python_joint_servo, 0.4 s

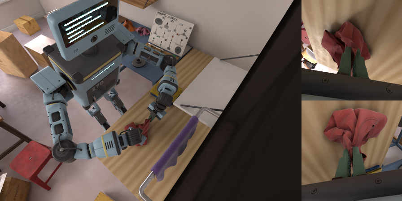R joints 97 33 -86 92 -76 79 -39, 458 -91 908, -29 35 -89, -96 -12 26, 6. L joints 87 28 -76 94 -87 82 -28, 446 43 897, -26 -37 -89, 96 -6 -26, 5. Torso joints 452. Base. Camera 813 -345 1854, -39 43 -81, 77 63 -4
right.servo_j([1.685, 0.584, -1.494, 1.611, -1.331, 1.370, -0.675])
right.gripper.move(0.006)
left.servo_j([1.527, 0.481, -1.320, 1.637, -1.514, 1.425, -0.496])
left.gripper.move(0.005)
torso.move(0.452)
base.move(0.000, 0.000, 0.000)

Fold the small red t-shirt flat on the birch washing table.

right.servo_j([1.690, 0.597, -1.356, 1.684, -1.410, 1.455, -0.608])
right.gripper.move(0.007)
left.servo_j([1.573, 0.489, -1.247, 1.704, -1.551, 1.478, -0.446])
left.gripper.move(0.000)
torso.move(0.410)
